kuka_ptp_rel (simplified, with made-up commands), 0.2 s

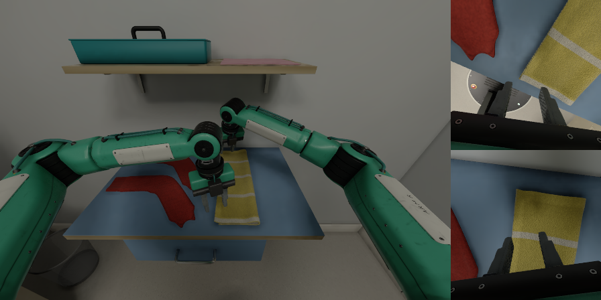R joints 88 14 -76 74 73 -88 40, 732 -6 898, 29 10 -95, 31 -95 0, 40. L joints 92 26 -80 117 99 -95 -70, 442 28 899, -6 -7 -100, 32 -95 5, 43. Torso joints 474. Base. Head 0 33. Camera 145 0 1284, 83 0 -55, 0 -100 0

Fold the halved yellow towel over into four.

R: PTP_REL {A1 -1.76, A2 6.56, A3 1.61, A4 11.88, A5 2.56, A6 0.10, A7 -6.39}
L: PTP_REL {A1 -0.90, A2 1.55, A3 0.81, A4 0.35, A5 0.58, A6 1.92, A7 10.28}
L: GRIP(45.4)
